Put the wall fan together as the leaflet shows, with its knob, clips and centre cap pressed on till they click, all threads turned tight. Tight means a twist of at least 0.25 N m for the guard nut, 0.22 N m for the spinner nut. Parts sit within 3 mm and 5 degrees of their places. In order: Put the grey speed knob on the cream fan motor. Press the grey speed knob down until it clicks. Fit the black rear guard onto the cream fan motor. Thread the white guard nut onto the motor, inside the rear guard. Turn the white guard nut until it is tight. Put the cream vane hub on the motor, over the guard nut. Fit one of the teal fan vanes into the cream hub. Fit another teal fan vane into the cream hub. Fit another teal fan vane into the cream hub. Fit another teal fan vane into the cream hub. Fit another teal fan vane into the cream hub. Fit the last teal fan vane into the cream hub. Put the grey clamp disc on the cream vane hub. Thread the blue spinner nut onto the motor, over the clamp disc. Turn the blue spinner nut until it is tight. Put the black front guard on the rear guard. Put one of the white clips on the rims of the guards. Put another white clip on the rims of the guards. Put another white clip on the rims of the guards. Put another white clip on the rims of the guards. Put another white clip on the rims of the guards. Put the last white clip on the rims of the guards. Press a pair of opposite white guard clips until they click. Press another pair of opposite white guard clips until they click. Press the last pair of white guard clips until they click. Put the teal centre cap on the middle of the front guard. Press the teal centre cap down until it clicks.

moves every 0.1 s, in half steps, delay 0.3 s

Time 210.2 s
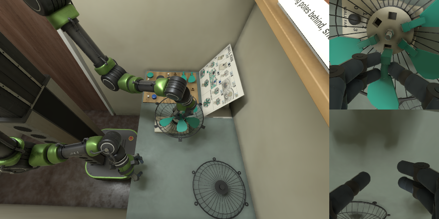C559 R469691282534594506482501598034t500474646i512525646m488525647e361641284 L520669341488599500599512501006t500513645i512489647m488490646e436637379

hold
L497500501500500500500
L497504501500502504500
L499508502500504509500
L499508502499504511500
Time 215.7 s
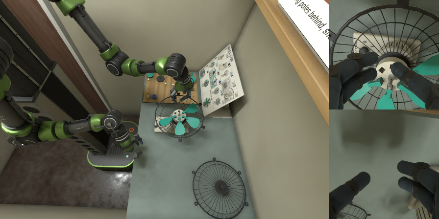C559 R467690308534594504482502598034t500474646i512525646m488525647e359641308 L518663367483598498598517499016t500517645i512484647m488484647e438635402

hold
hold
hold
hold
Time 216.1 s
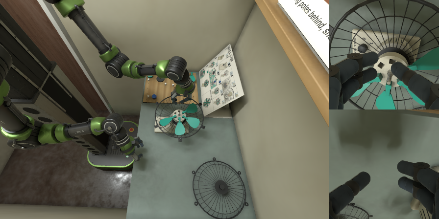C559 R467691304534594506483500598034t500474646i512525646m488525647e359640307 L518663362483599500599517499016t500517645i512484647m488484647e438635401

hold
hold
hold
hold
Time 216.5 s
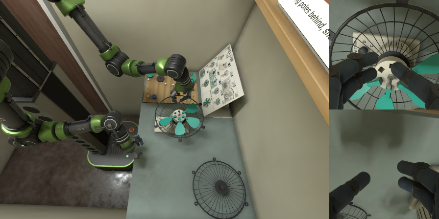C559 R467691306534594505482501598034t500474646i512525646m488525647e359641308 L518663365483599500599517499016t500517645i512484647m488484647e438635402

hold
L502502514496480494500t500502500i500497500m500497500
L505506525495460488500t500504500i500496500m500496500
L508512538495436484500i500496500
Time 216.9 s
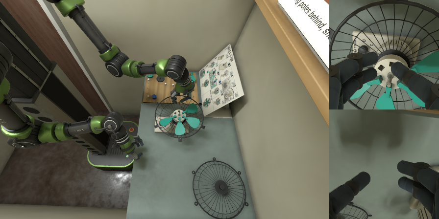C559 R467691305534594505483501598034t500474646i512525646m488525647e359640307 L518663364483599500599517499016t500517645i512484647m488484647e438635401

L510514546493420483500
L512516551490412484500
L516518553488408485500
L516518553487406486500
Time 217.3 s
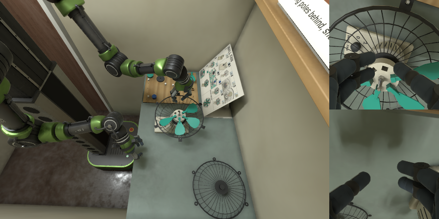C559 R467691305534594505482501598034t500474646i512525646m488525647e359640307 L520664369491599493596511527023t500521645i512480647m488481647e435637404

L516518553486406488500
L515518555483406489500
L515516555480408490500
L515518555478408491500
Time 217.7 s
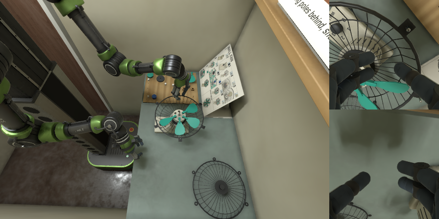C559 R467691305534594505483501598034t500474646i512525646m488525647e359641307 L523668377504599484571508570024t500521645i512480647m488480647e433638407

L514518552475410492500
L515518555472410493500
L514518552468412493500
L513518554466412492500
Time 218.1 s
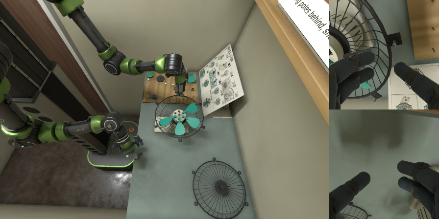C559 R467691305534594505483501598034t500474646i512525646m488525647e359641307 L526670385519596478528516595024t500521645i512480647m488480647e432639409

L514518552463414492500
L514518552462414496500
L514518552459416497500
L515520555457416500500
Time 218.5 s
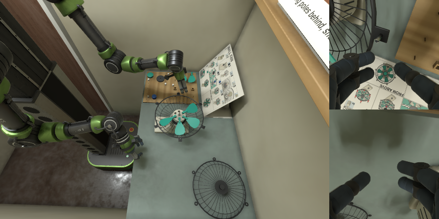C559 R467691305534594505482501598034t500474646i512525646m488525647e359641307 L529673393535590474482533593024t500521645i512480647m488480647e432640413

L515520555456418502500
L516518553456420507500
L515518550455420508500
L515516550453420508500
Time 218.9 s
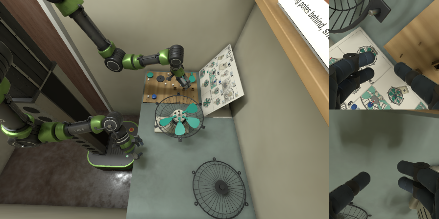C559 R467691305534594505482501598034t500474646i512525646m488525647e359640307 L532677401548584474445552565024t500521645i512480647m488480647e431640417

L514518552453420508500
L516518553454420510500
L516518553454420515500
L516516551456420516500
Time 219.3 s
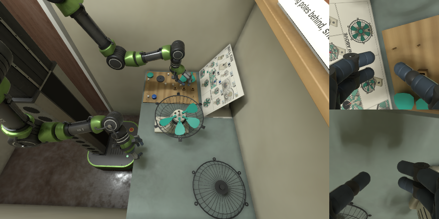C559 R467691305534594505482501598034t500474646i512525646m488525647e359640307 L535680409556579476423561520024t500521645i512480647m488480647e432640422

L515516550455420517500
L516516548456418516500
L517516549459416515500
L516516548460416513500
